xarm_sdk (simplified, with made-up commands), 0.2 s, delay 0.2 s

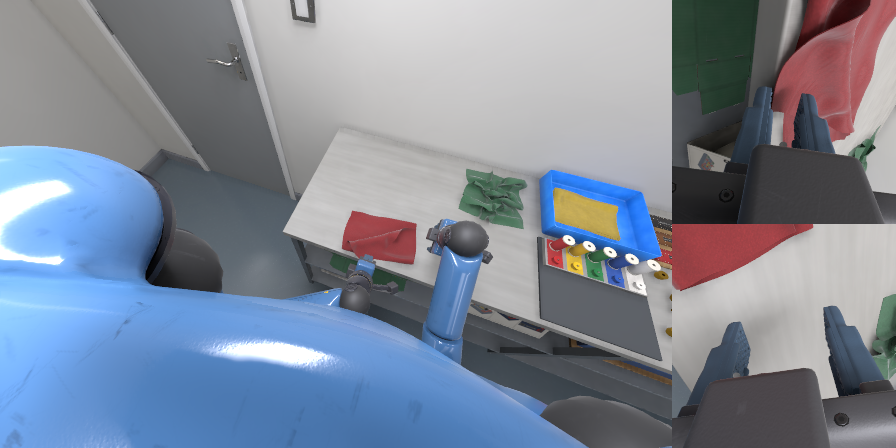R 467 -157 931, 43 0 -90, 90 0 43, 60. L 356 16 840, 72 0 -70, 70 0 72, 21. Base. Camera 90 23 1564, 44 17 -88, 36 -93 0
right.set_servo_cartesian([467.2, -156.8, 931.4, 154.3, 0.0, 90.0])
right.set_gripper_position(539)
left.set_servo_cartesian([356.0, 16.2, 840.2, 134.1, 0.1, 90.1])
left.set_gripper_position(186)
base.move(0.0, 0.0, 0.0)

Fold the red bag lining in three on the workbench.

right.set_servo_cartesian([467.3, -156.8, 931.4, 154.3, 0.0, 90.0])
left.set_servo_cartesian([346.6, 16.4, 838.1, 134.2, -0.1, 90.1])
left.set_gripper_position(0)
base.move(-0.2, -0.1, 0.0)
